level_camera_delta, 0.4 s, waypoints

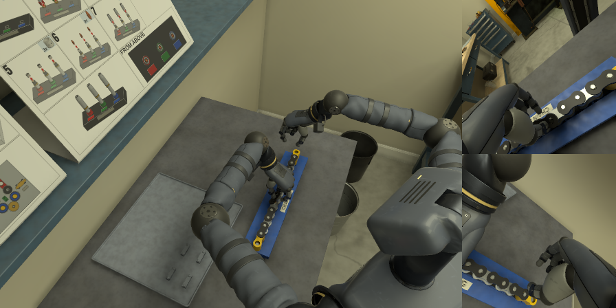R 213 891 883, -1 100 0, -91 -1 42, 19, tips 15 24 124, 15 70 125, 6 44 74, -10 40 66, -21 39 59. L 160 991 722, -6 100 5, -91 -7 41, 5, tips 15 -36 123, 15 -67 124, 7 -45 64, -10 -42 57, -21 -41 52. Base. Camera 1056, 1 74 68, 100 -1 0

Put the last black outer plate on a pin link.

R500500500500500500499t500501500i500500500m500500500r500500500l500500500 L503502498500500500499t500497499i500497499m500500500r500499500l500500501 B500500500
